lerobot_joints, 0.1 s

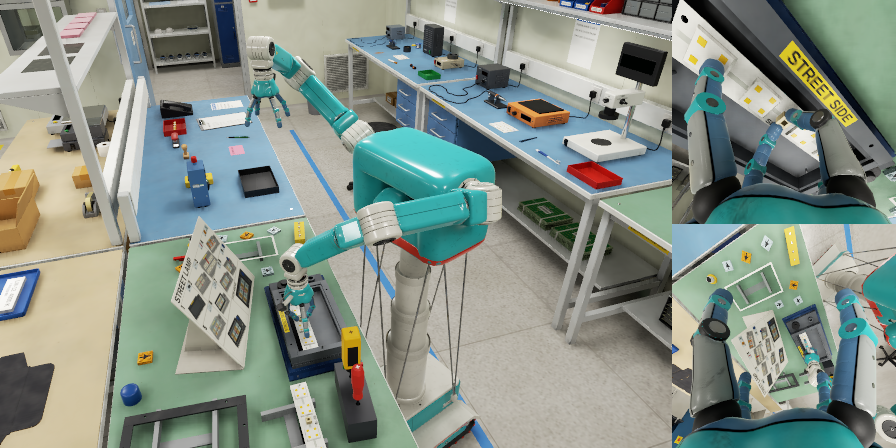R joints 148 89 -106 97 -49 115 129, 318 -373 540, 0 0 -100, 0 100 0, 126, tips 0 -73 123, 72 0 123, 0 72 123, -72 0 123. L joints 100 12 -117 70 -61 53 44, 473 12 64, -1 0 -100, 94 -34 -1, 10, tips 0 12 123, 79 0 120, 0 -12 124, -79 0 120. Torso joints 529. Base. Camera 1009 977 1071, -49 -70 -53, -81 59 -3
{"right_j1.pos": 147.7, "right_j2.pos": 88.6, "right_j3.pos": -106.3, "right_j4.pos": 97.0, "right_j5.pos": -49.1, "right_j6.pos": 115.3, "right_j7.pos": 129.2, "right_grip.pos": 100, "right_thumb_x.pos": 0.0, "right_thumb_y.pos": -72.5, "right_thumb_z.pos": 123.2, "right_index_x.pos": 72.4, "right_index_y.pos": 0.0, "right_index_z.pos": 123.3, "right_middle_x.pos": 0.0, "right_middle_y.pos": 72.4, "right_middle_z.pos": 123.3, "right_ring_x.pos": -72.4, "right_ring_y.pos": 0.0, "right_ring_z.pos": 123.3, "left_j1.pos": 100.4, "left_j2.pos": 12.5, "left_j3.pos": -116.9, "left_j4.pos": 69.6, "left_j5.pos": -61.4, "left_j6.pos": 52.8, "left_j7.pos": 44.2, "left_grip.pos": 8, "left_thumb_x.pos": 0.0, "left_thumb_y.pos": 11.5, "left_thumb_z.pos": 123.1, "left_index_x.pos": 79.4, "left_index_y.pos": 0.0, "left_index_z.pos": 120.1, "left_middle_x.pos": 0.0, "left_middle_y.pos": -11.6, "left_middle_z.pos": 123.5, "left_ring_x.pos": -79.1, "left_ring_y.pos": 0.0, "left_ring_z.pos": 120.2, "t1.pos": 528.6, "forward.pos": 0.0, "left.pos": 0.0, "turn_left.pos": 0.0}

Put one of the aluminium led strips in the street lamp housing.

{"right_j1.pos": 147.7, "right_j2.pos": 88.6, "right_j3.pos": -106.3, "right_j4.pos": 97.0, "right_j5.pos": -49.1, "right_j6.pos": 115.3, "right_j7.pos": 129.2, "right_grip.pos": 100, "right_thumb_x.pos": 0.0, "right_thumb_y.pos": -72.5, "right_thumb_z.pos": 123.2, "right_index_x.pos": 72.3, "right_index_y.pos": 0.0, "right_index_z.pos": 123.3, "right_middle_x.pos": 0.0, "right_middle_y.pos": 72.3, "right_middle_z.pos": 123.3, "right_ring_x.pos": -72.3, "right_ring_y.pos": 0.0, "right_ring_z.pos": 123.3, "left_j1.pos": 99.8, "left_j2.pos": 12.1, "left_j3.pos": -117.1, "left_j4.pos": 69.1, "left_j5.pos": -61.6, "left_j6.pos": 52.5, "left_j7.pos": 44.0, "left_grip.pos": 0, "left_thumb_x.pos": 0.0, "left_thumb_y.pos": 5.2, "left_thumb_z.pos": 120.1, "left_index_x.pos": 79.2, "left_index_y.pos": 0.0, "left_index_z.pos": 120.2, "left_middle_x.pos": 0.0, "left_middle_y.pos": -2.5, "left_middle_z.pos": 119.2, "left_ring_x.pos": -79.0, "left_ring_y.pos": 0.0, "left_ring_z.pos": 120.3, "t1.pos": 528.6, "forward.pos": -0.3, "left.pos": 0.0, "turn_left.pos": 0.0}
